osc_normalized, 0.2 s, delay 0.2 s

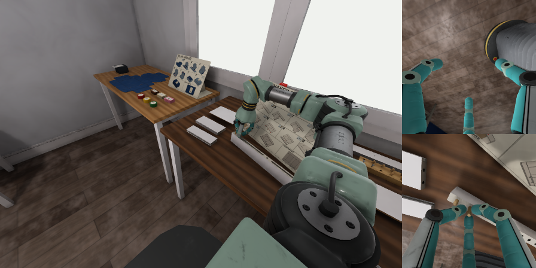R 376 -615 82, 8 -1 -100, -97 21 -8, 12, tips 0 -14 146, 12 7 146, -13 7 146. L 302 442 197, -7 -2 -100, 16 -99 0, 104, tips 0 60 147, 52 -30 147, -52 -30 146. Base. Head -44 38. Camera 86 -60 542, 57 -55 -62, -69 -72 0

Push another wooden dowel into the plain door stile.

[0.002, 0.006, 0.041, 0.004, 0.059, 0.000, 0.81, 0.000, 0.000, 0.000, 0.005, 0.000, 0.006, 0.000, 0.000, 0.000, 0.000, 0.000, 0.000, 0.000, 0.000, 0.000, -0.47, 0.000, 0.000, 0.000, 0.000, 0.000, 0.000, 0.000, 0.000, 0.000, 0.000, 0.000, 0.000, 0.000, 0.000]
